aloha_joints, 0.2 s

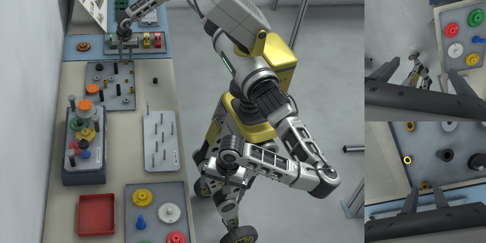R joints 112 86 -136 94 -90 66 -68, 351 -505 892, 0 0 -100, 97 -26 0, 32. L joints 144 95 -124 124 -82 108 -98, 297 394 1092, 0 0 -100, 77 -64 0, 110. Torso joints 466. Base. Camera 726 1016 2261, -27 -60 -76, -93 36 5
[2.511, 1.655, -2.162, 2.162, -1.433, 1.893, -1.716, 1.00, 1.954, 1.498, -2.377, 1.635, -1.572, 1.145, -1.184, 0.29, 0.466, 0.000, 0.000, 0.000]

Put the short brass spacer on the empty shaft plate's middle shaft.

[2.511, 1.656, -2.162, 2.163, -1.433, 1.893, -1.716, 1.00, 1.904, 1.469, -2.394, 1.620, -1.562, 1.077, -1.167, 0.29, 0.466, 0.000, 0.000, 0.000]
